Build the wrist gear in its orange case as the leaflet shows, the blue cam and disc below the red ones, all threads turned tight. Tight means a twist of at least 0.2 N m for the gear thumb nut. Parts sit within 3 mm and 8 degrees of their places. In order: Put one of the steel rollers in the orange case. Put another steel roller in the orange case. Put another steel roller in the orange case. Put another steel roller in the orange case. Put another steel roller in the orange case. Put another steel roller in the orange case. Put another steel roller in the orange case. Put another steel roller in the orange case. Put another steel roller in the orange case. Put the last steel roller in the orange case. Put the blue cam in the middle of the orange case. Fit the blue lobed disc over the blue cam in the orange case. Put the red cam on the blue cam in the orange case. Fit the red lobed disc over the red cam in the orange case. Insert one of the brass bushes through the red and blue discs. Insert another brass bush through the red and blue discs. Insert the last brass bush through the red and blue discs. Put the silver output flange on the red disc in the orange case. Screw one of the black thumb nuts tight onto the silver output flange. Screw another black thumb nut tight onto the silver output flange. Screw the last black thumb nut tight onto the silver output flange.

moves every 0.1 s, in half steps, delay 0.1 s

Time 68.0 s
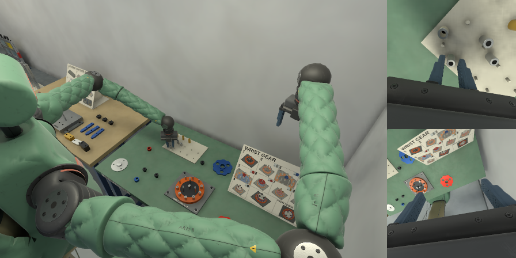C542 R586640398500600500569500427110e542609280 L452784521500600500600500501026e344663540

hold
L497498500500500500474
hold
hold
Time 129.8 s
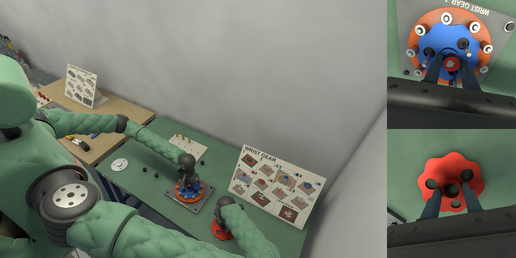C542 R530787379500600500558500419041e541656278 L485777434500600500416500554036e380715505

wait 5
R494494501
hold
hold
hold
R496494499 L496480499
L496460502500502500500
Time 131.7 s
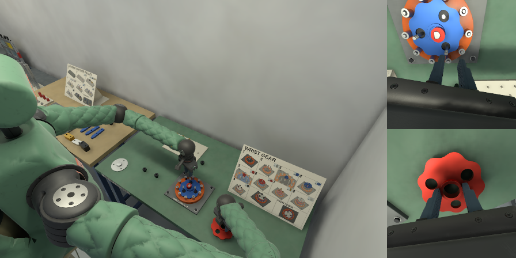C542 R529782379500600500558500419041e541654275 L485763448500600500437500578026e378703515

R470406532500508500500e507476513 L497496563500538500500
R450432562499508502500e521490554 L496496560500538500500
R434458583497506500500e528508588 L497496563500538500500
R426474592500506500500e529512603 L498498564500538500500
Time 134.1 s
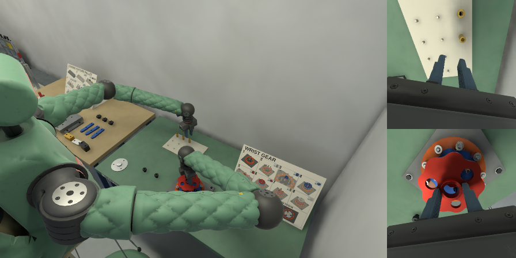C542 R485763435500600500541500409041e546662335 L484763526500600500584500554026e362674534

L498526532501518498500
L497526513
L498516499
hold
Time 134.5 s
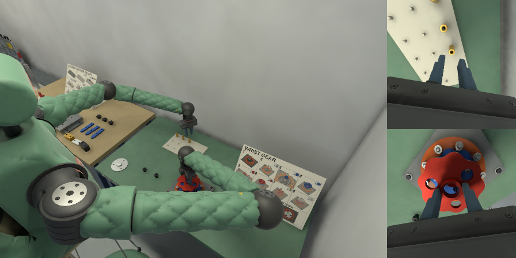C542 R485763435500600500541500409041e546662335 L484768534500600500591500542026e362675534

hold
L497498498
hold
L498498499
R500498497
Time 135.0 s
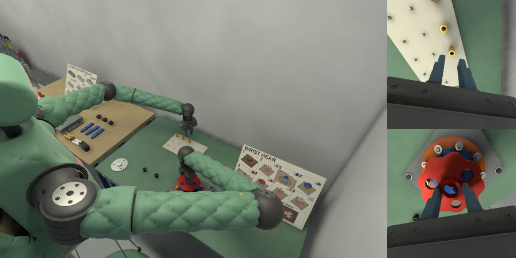C542 R485763435500600500541500409041e546662335 L484769534500600500591500542026e362676534

L500498497
hold
hold
hold
R498502496
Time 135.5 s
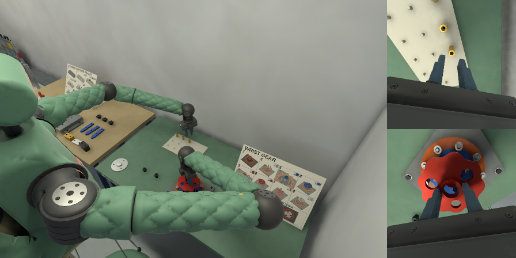C542 R485764434500600500541500409041e546662334 L484769534500600500591500542026e362676534

R496510495501502498500
R498522496
R498530499
R497526498
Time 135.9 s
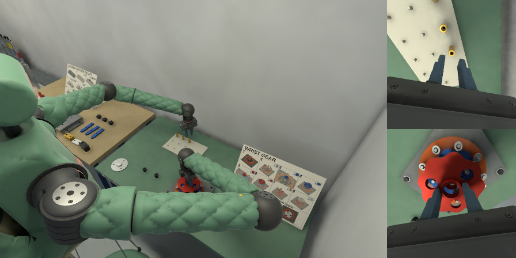C542 R485767434501600500541500409041e546663334 L484769534500600500591500542026e362676534

R497512498
R498504499
R498504499
hold
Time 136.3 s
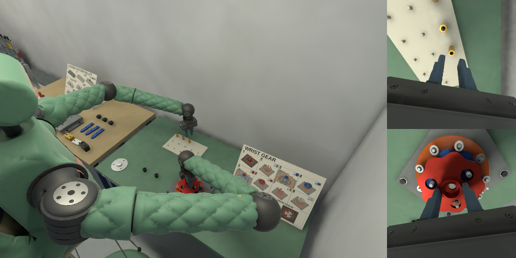C542 R485771434501600500541500409041e545666335 L484769534500600500591500542026e362676534

hold
hold
R498498499
R498500499
R498504499
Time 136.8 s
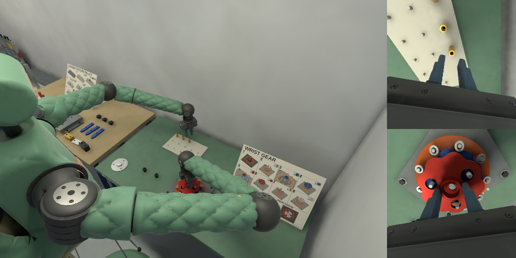C542 R485772434501600500541500409041e545666335 L484769534500600500591500542026e362676534

R498506499
R498508499
R498508499
R498508496
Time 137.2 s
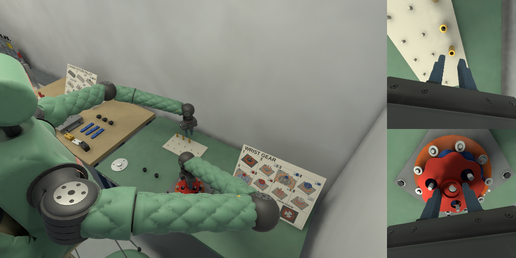C542 R485774434501600500541500409041e545667335 L484769534500600500591500542026e362676534

R498506496
hold
hold
R498498499500500500510 L498532499
R498498499500500500506 L498562499
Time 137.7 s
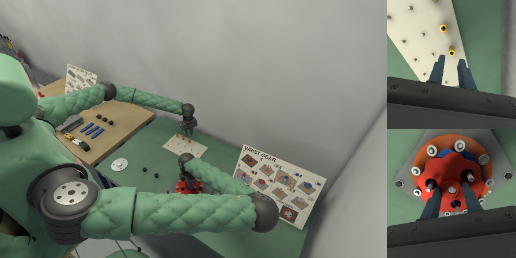C542 R485775434501600500541500409041e545668335 L484769534500600500591500542026e362676534

L498558499
R497496498 L500530500
R497496498 L497510500
L497500498
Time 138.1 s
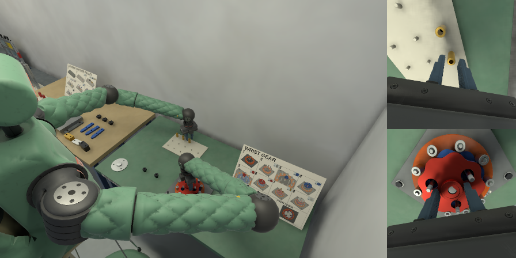C542 R485775434500600500541500409047e545668335 L484780534500600500591500542026e364681531

hold
L498496499500502500474
hold
L498498499500500500500
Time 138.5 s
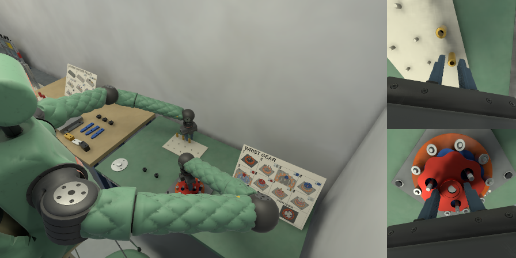C542 R485775434501600500541500409047e545668335 L484780534500600500591500542026e364681531

hold
hold
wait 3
R498478499 L498480499
R498454499 L499462494
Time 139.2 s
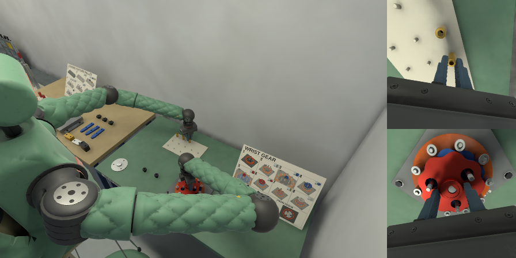C542 R485775434500600500541500409047e545668335 L484780534500600500591500541015e364681531

R499424494 L500440477
R505406484e515448481 L501430453e514474505
R523414457e516444449 L506438424
R543436427499500502500 L509458403
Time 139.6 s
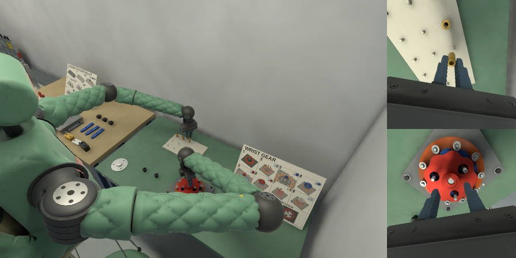C542 R485762433501600500541500409047e547661332 L484771530500600500591500542015e363676533

R555464409 L510476392
R563476402 L512478389
R561486401 L511480387
R559488404500500500500e489476390 L507482392
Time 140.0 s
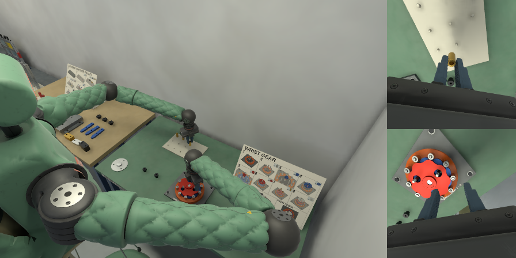C542 R496752416500600500541500409047e548653310 L486764508500600500591500541015e366675533

R556488407e485474392 L506482394
R556486407e479472396 L505482395
R558486406 L506482394
R556486407 L508482395
